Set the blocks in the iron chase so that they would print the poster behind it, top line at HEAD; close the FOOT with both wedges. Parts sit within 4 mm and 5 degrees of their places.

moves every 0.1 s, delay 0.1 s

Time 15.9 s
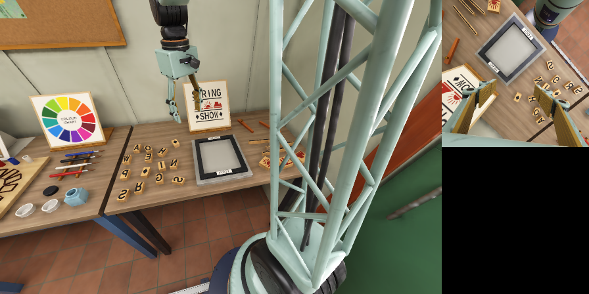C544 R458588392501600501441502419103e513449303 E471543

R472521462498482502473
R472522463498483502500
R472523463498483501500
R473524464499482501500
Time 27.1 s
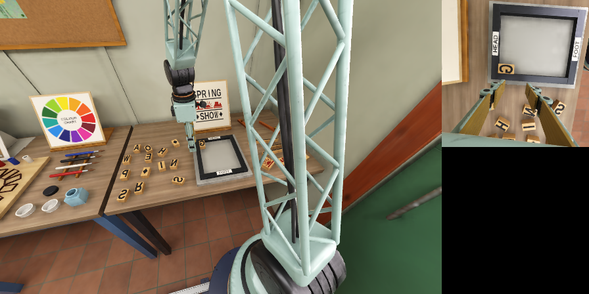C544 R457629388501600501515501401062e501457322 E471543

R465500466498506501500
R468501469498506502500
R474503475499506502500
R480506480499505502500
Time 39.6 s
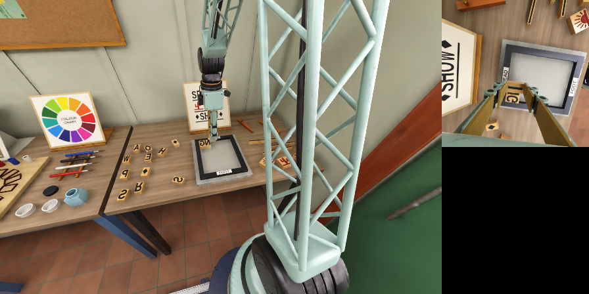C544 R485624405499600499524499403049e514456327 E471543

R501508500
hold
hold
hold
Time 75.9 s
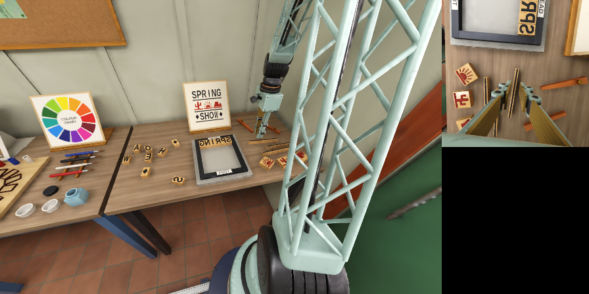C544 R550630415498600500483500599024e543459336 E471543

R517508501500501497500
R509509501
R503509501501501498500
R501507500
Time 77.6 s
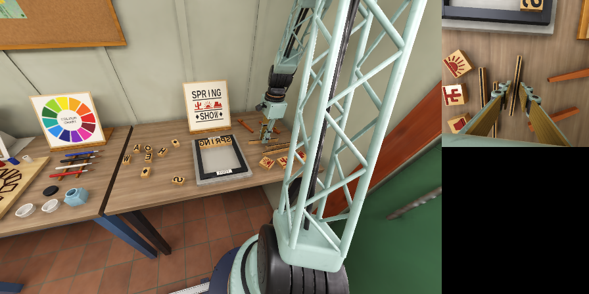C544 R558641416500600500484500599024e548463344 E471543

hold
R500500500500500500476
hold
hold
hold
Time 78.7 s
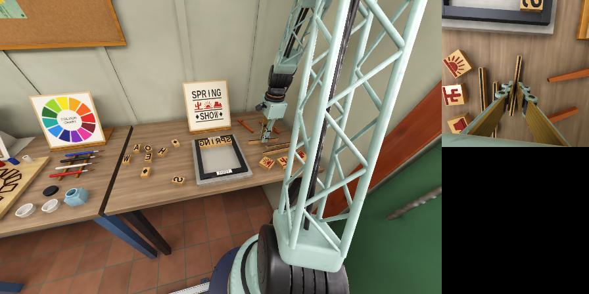C544 R558641416500600500484500599011e548463344 E471543

R493468498
R486464496
R474470491499499500500
R463481488
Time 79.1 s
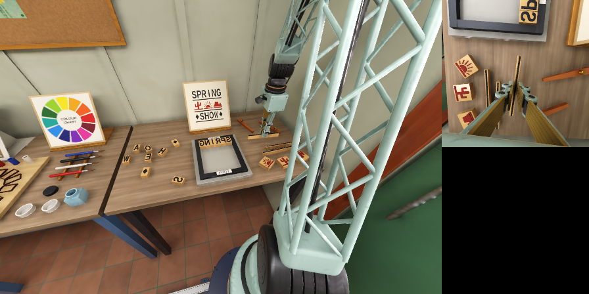C544 R554628415500600501484499599011e545458334 E471543

R457492487499498501500
R456496486499498501500
R455500486
R455501486499499502500
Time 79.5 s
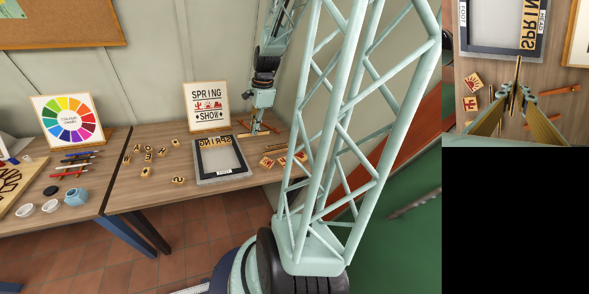C544 R537623410502600501482499598011e536454326 E471543

R455501486499498502500
R456501486
R455501485499498503500
R456501486
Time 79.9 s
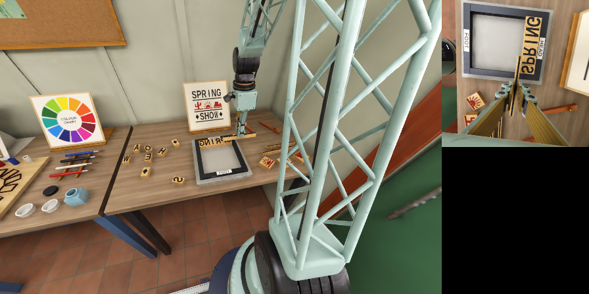C544 R518623403502600501480500598011e528453322 E471543

R456500486
R457501487499499502500
R464504489499498502500
R473507491
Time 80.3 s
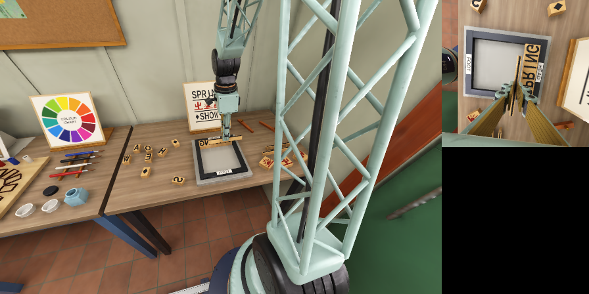C544 R499623397502600501478500598011e521452319 E471543

R485510494499499503500
R493511497
R498511500
R500508500
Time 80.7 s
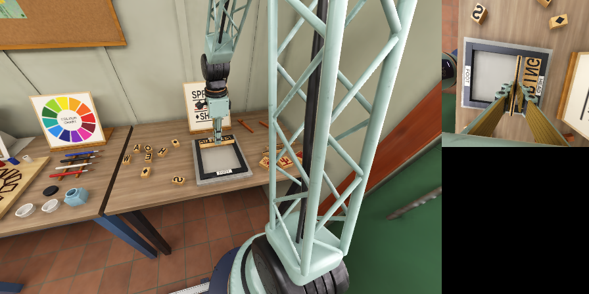C544 R491627394500600500477500597011e517454321 E471543

R500504500
hold
hold
hold
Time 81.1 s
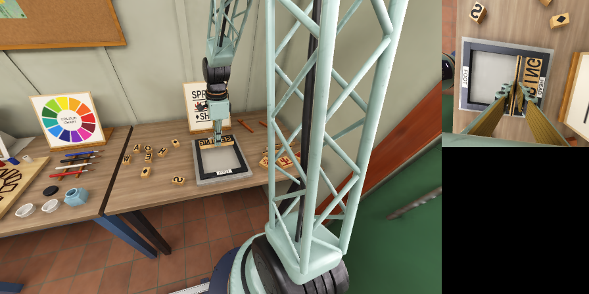C544 R491629394500600500477500597011e517454322 E471543

R500503500500500498500
R499507500501499496500
R499508500
R500506500
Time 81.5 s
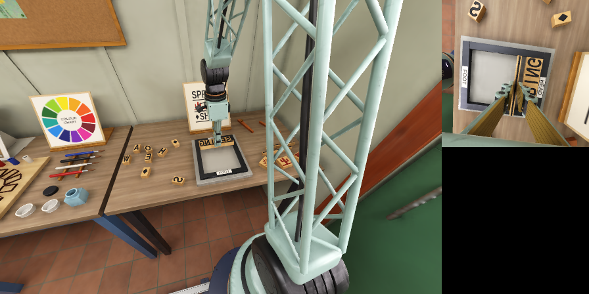C544 R491630394502600500476500597011e515455323 E471543

R499504500
R498502499
hold
R500501500500500501500
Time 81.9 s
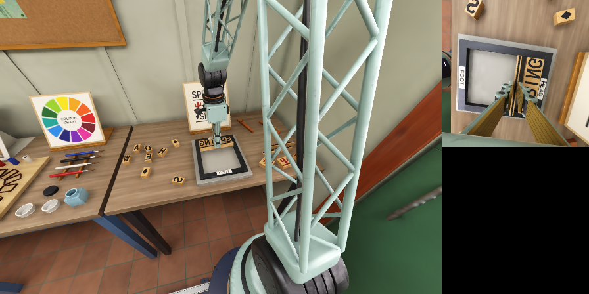C544 R490632394503600501476500597011e514455324 E471543

R500502500499500503500
R501504500499501503500
R501505500
R501507500500500500500
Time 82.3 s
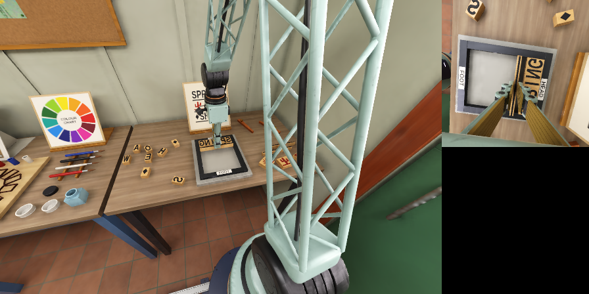C544 R490633394500600500476500597011e515456325 E471543

R500506500
R500505500
hold
hold
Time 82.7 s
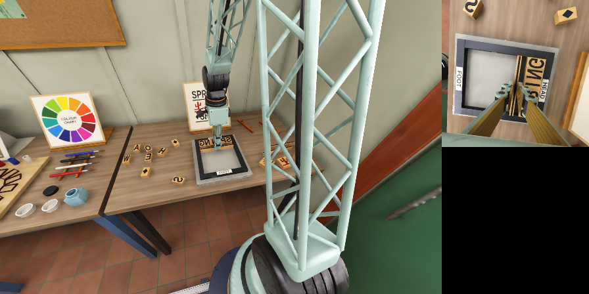C544 R490636394500600500476500597011e515457328 E471543

hold
R500500501500500500510
R500500501500500500505
R500500500
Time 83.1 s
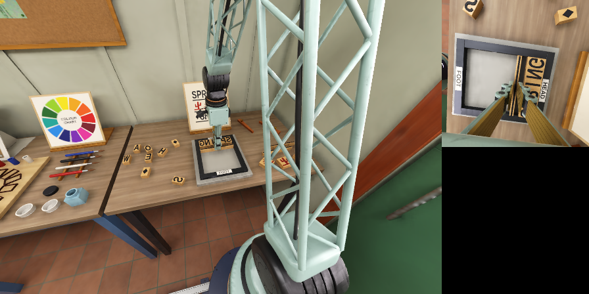C544 R490636394500600500476500597012e515457328 E471543

hold
R500499500
R500494500
R500488500
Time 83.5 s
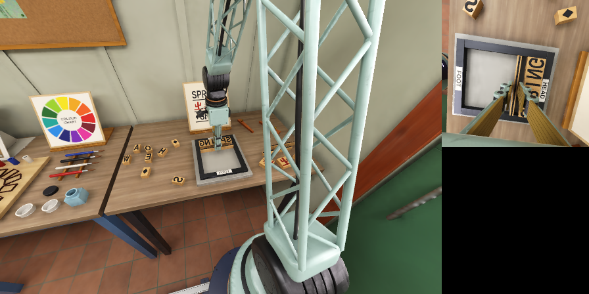C544 R490635394500600500476500597016e515457327 E471543

R500484500
R500485500
R500491500
R500497500
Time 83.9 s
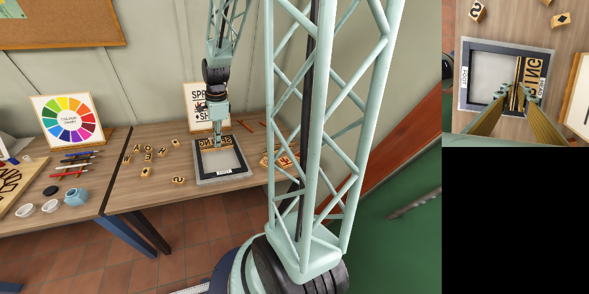C544 R490629394500600500476500597016e516454323 E471543

hold
hold
R511501499500499500540
R524501498500497500540
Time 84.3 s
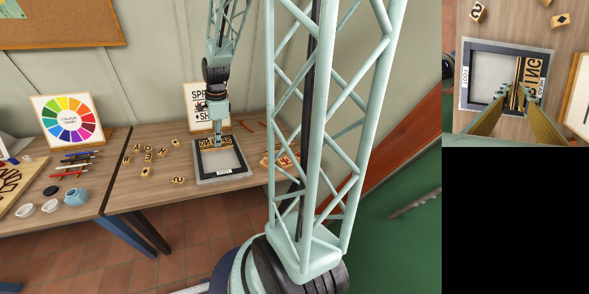C544 R491629394500600500476500597016e517454322 E471543

R537500496500496500540
R545500495500496500540
R550500494500496500539
R551500494500496499500
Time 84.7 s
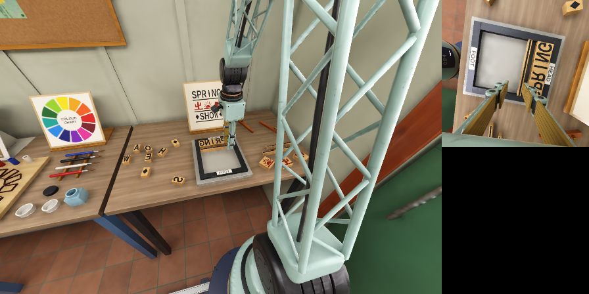C544 R508629393498600500470500595050e524453321 E471543

R550500495500496498500
R550500495500496497500
R550501494500496497500
R550500494500496497500
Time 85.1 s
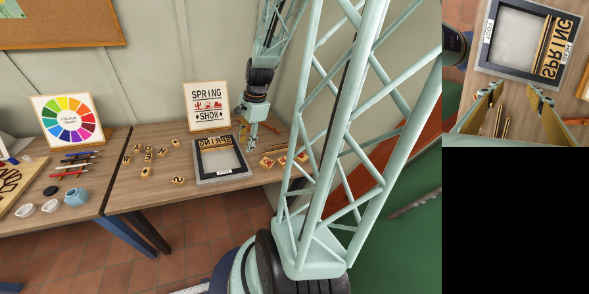C544 R532629391497600500464499593068e536451318 E471543

R551500494499496497500
R550500494499496497500
R551501494499496497500
R551500494500496496500
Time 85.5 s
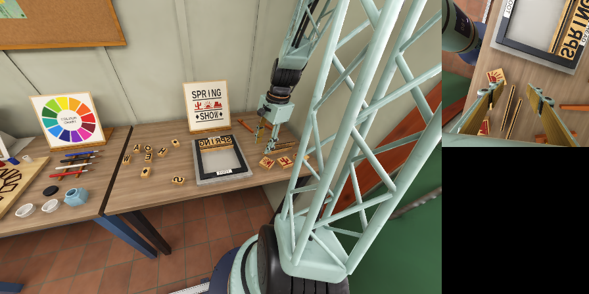C544 R555629388497600500458499591068e546451317 E471543

R550500495500496496500
R550500494499496497500
R551501495499496497500
R550501495499496497500
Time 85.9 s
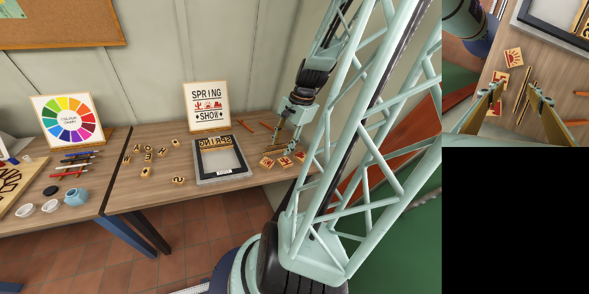C544 R577629386497600500452498588068e555452317 E471543

R547501494499496497500
R545501495499496496500
R537503495500496496500
R528506497500496497500
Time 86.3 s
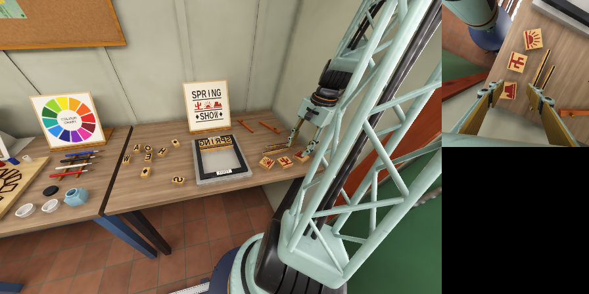C544 R594629385498600500447498585068e562453317 E471543

R517509498499496497500
R508511500
R502510500
R501507500
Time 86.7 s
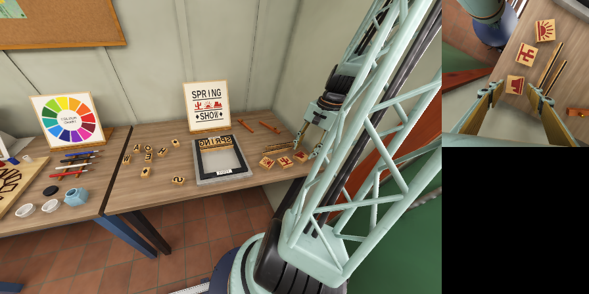C544 R600633384499600500444500583068e567455320 E471543

R500504500
hold
hold
hold
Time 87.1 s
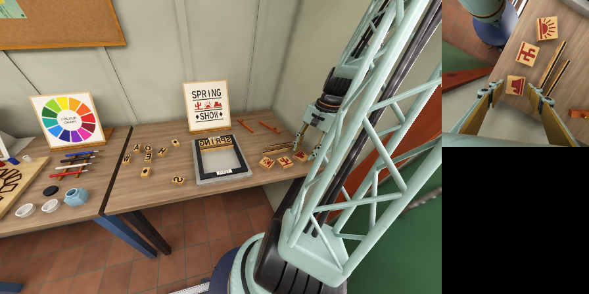C544 R600635384500600500444500583068e567456322 E471543

R500504501
R501508501
R501510501
R501509500
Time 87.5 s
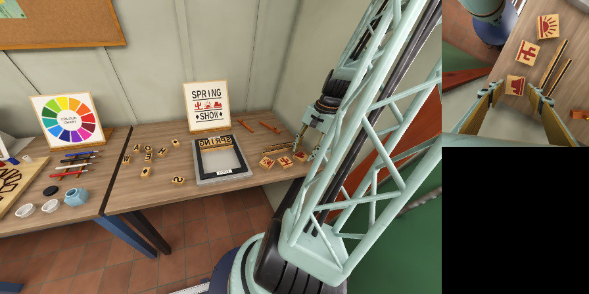C544 R601637385500600500444500583068e568456323 E471543

R500508500
R500506500
hold
hold
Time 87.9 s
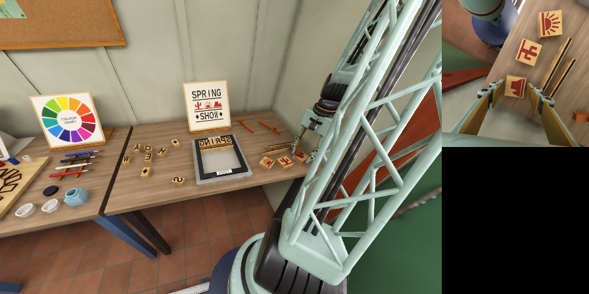C544 R601640385500600500444500583068e569458326 E471543

hold
R500500500500500500479
hold
hold
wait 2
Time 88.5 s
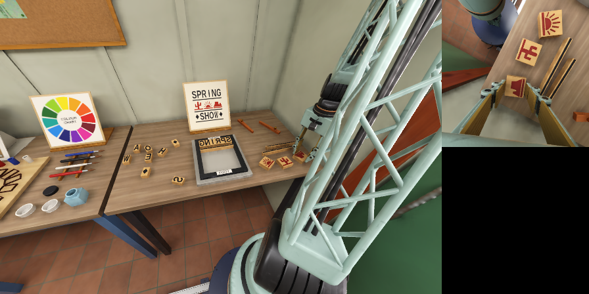C544 R601640385500600500444500583055e569458326 E471543

hold
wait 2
R500490500
R499480500500499500500
R497473499500494500500
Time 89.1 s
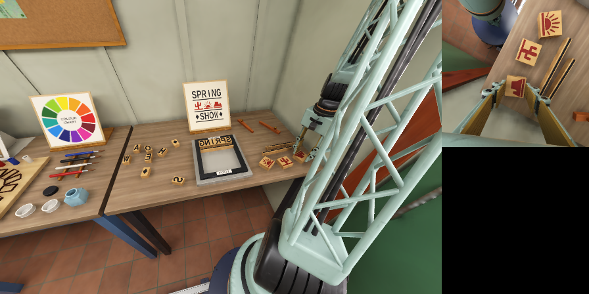C544 R601637385500600500444500583055e568456323 E471543

R494473500500489500500
R487475499499485501500
R480479500499482501500
R474486500500481500500
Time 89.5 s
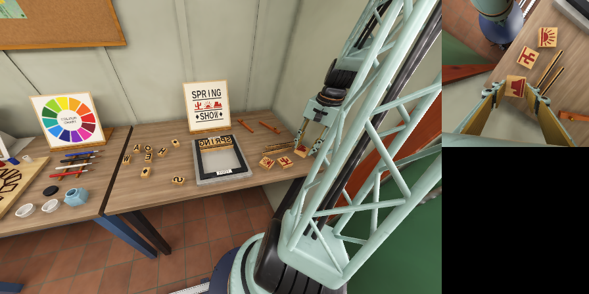C544 R598627384500600500432500573055e563453316 E471543

R471491499500481501500
R470495499500481501500
R469498498499482502500
R469500498500482502500
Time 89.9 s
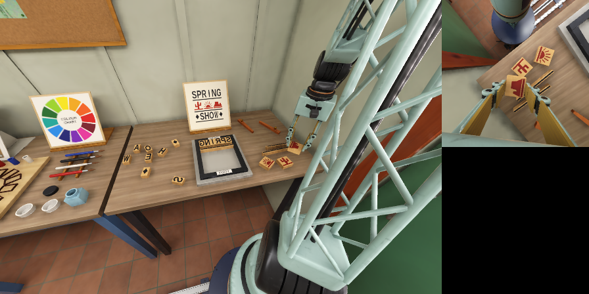C544 R586622384502600500413501550055e555450310 E471543

R469500499500481502500
R469500498500481502500
R469500499500482502500
R469500499500482502500
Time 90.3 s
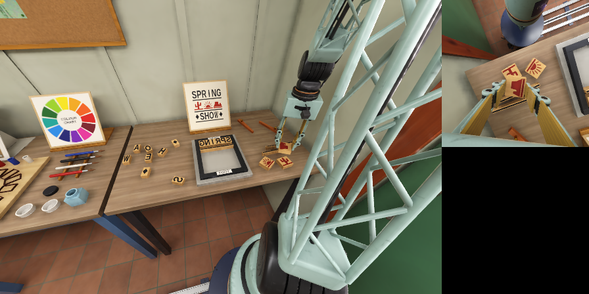C544 R572622383502600500403502523055e549449308 E471543

R469500499500481502500
R469501498499481502500
R469500498499481502500
R469500499500481503500
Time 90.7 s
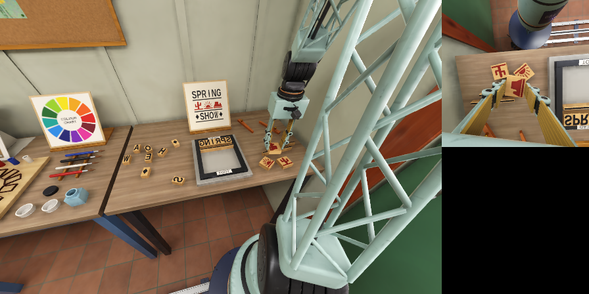C544 R558622382502600500400502495055e544448306 E471543

R469500499500482503500
R469500499500482502500
R469500499500481502500
R469500499500481502500
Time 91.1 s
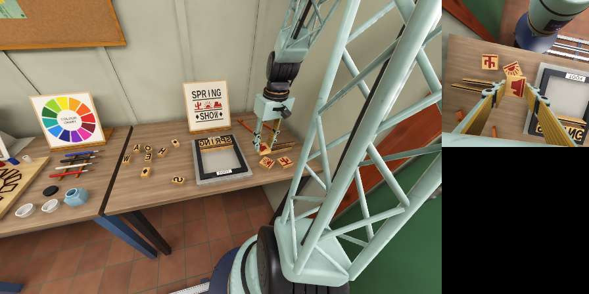C544 R545622381502600500406502466055e539447305 E471543

R469501499500482503500
R469501499499482502500
R469500499500481502500
R468500499500481502500
